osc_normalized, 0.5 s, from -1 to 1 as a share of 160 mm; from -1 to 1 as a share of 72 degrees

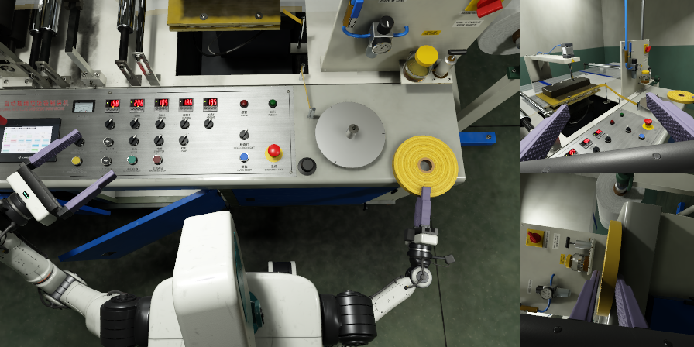R 381 -557 811, 98 -17 0, 0 0 -100, 26. L 407 327 1155, 67 -73 -13, -73 -68 9, 128. Camera 152 -54 1984, 24 0 -97, -1 -100 -1

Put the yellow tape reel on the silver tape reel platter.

[0.000, 0.000, 0.000, 0.000, 0.000, 0.000, 1.00, 0.000, 0.000, 0.000, 0.000, 0.000, 0.000, -1.00]
